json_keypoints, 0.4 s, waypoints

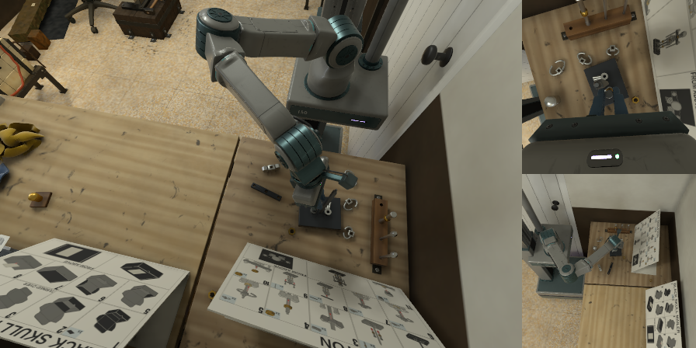R 541 13 937, 8 37 -93, 98 -18 1, 15. Base. Camera 760 -78 1526, -40 -11 -91, -21 98 -2
{"arm": {"points": [532.2, -31.0, 1048.3, 524.3, 16.1, 936.9, 558.3, 10.0, 937.3]}, "base": [0.0, 0.0, 0.000]}

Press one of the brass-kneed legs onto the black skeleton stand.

{"arm": {"points": [532.1, -30.9, 1039.1, 531.4, 15.0, 927.8, 551.1, 11.5, 928.0]}, "base": [-0.1, 0.0, 0.000]}
